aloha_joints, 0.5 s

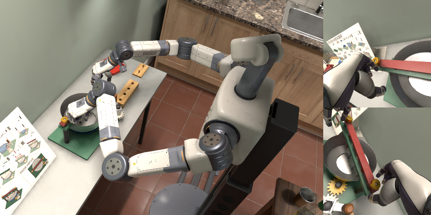R joints 70 30 -71 79 64 -59 11, 668 -88 192, 0 0 -100, 80 59 0, 32, tips 15 14 125, 15 79 125, 6 44 74, -10 40 66, -22 39 60. L joints 58 23 -57 90 20 -103 80, 639 154 191, 1 0 -100, -80 -59 -1, 30, tips 15 -15 125, 15 -75 125, 6 -43 74, -10 -41 66, -21 -39 60. Torso joints 766. Base. Camera 154 828 1227, 14 -66 -74, -91 -38 17
[1.006, 0.399, -0.993, 1.563, 0.354, -1.795, 1.390, 0.31, 0.015, -0.015, 0.125, 0.015, -0.075, 0.125, 0.006, -0.043, 0.074, -0.010, -0.041, 0.066, -0.021, -0.039, 0.060, 1.216, 0.517, -1.239, 1.382, 1.124, -1.023, 0.192, 0.33, 0.015, 0.014, 0.125, 0.015, 0.079, 0.125, 0.006, 0.044, 0.074, -0.010, 0.040, 0.066, -0.022, 0.039, 0.060, 0.766, 0.000, 0.000, 0.000]

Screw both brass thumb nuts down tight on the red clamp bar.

[1.049, 0.390, -0.967, 1.392, 0.367, -1.679, 1.296, 0.33, 0.015, -0.015, 0.125, 0.015, -0.078, 0.125, 0.006, -0.043, 0.074, -0.010, -0.041, 0.066, -0.021, -0.039, 0.060, 1.215, 0.518, -1.238, 1.380, 1.122, -1.020, 0.189, 0.34, 0.015, 0.014, 0.125, 0.015, 0.079, 0.126, 0.006, 0.044, 0.074, -0.010, 0.040, 0.066, -0.021, 0.039, 0.059, 0.766, 0.000, 0.000, 0.000]
